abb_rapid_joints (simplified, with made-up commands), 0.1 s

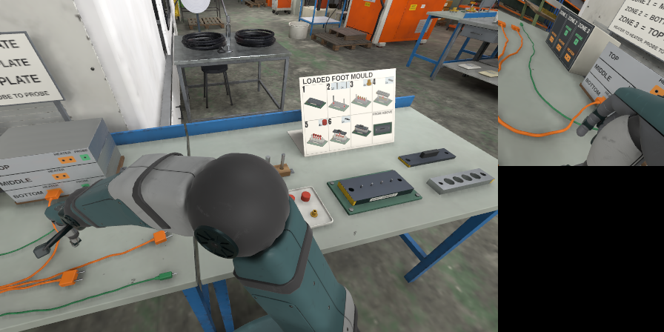R joints -52 21 102 6 15, 434 516 66, 3 29 -96, 76 62 21, 27, tips 15 17 124, 15 76 126, 7 43 74. Torso joints 476. Base. Head -15 42. Camera 21 151 575, 72 -19 -67, -26 -97 0
MoveAbsJ [-51.9,21.3,102.2,6.0,15.5], v10, fine, tool0;
g_MoveTo 27.4;
Set_thumb [15.3,17.4,124.3];
Set_index [15.0,76.1,125.6];
Set_middle [6.7,43.5,73.8];
Set_torso [476.0];
Set_base [0.0,0.0,0.0];
Set_head [-15.1,42.0];

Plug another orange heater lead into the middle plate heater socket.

MoveAbsJ [-53.0,16.6,114.3,-5.5,34.2], v500, fine, tool0;
g_MoveTo 27.2;
Set_thumb [15.3,17.4,124.0];
Set_index [15.0,75.9,125.5];
Set_middle [6.7,43.5,73.9];
Set_base [0.1,0.0,0.0];
Set_head [-15.0,41.8];
